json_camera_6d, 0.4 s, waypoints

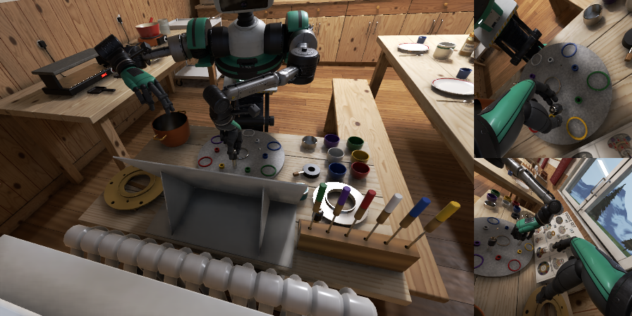R -244 -158 676, 27 81 52, 71 19 -67, 96, tips 15 -12 123, 23 106 124, 6 106 125, -10 40 67, -21 39 60. L -13 -17 733, -2 91 41, -30 39 -87, 30, tips 15 -25 124, 24 -69 125, 6 -70 125, -10 -41 63, -22 -40 57. Base. Camera 1261, -7 -74 -67
{"right": {"position": [-0.244, -0.158, 0.676], "rotation": [0.648, -0.550, 0.527, 0.713, 0.193, -0.674], "gripper": 0.096, "thumb": [0.015, -0.012, 0.123], "index": [0.023, 0.106, 0.124], "middle": [0.006, 0.106, 0.125], "ring": [-0.010, 0.040, 0.067], "little": [-0.021, 0.039, 0.060]}, "left": {"position": [-0.013, -0.017, 0.733], "rotation": [0.954, 0.136, -0.266, -0.298, 0.388, -0.872], "gripper": 0.030, "thumb": [0.015, -0.025, 0.124], "index": [0.024, -0.069, 0.125], "middle": [0.006, -0.070, 0.125], "ring": [-0.010, -0.041, 0.063], "little": [-0.022, -0.040, 0.057]}, "base": [0.000, 0.000, 0.000]}

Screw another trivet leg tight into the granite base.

{"right": {"position": [-0.244, -0.159, 0.676], "rotation": [0.649, -0.547, 0.529, 0.712, 0.191, -0.676], "gripper": 0.096, "thumb": [0.015, -0.012, 0.123], "index": [0.023, 0.106, 0.124], "middle": [0.006, 0.106, 0.125], "ring": [-0.010, 0.039, 0.067], "little": [-0.021, 0.039, 0.060]}, "left": {"position": [-0.014, -0.015, 0.733], "rotation": [0.844, -0.398, 0.360, 0.485, 0.277, -0.830], "gripper": 0.029, "thumb": [0.015, -0.024, 0.124], "index": [0.024, -0.069, 0.125], "middle": [0.006, -0.070, 0.126], "ring": [-0.010, -0.041, 0.065], "little": [-0.022, -0.040, 0.058]}, "base": [0.000, 0.000, 0.000]}
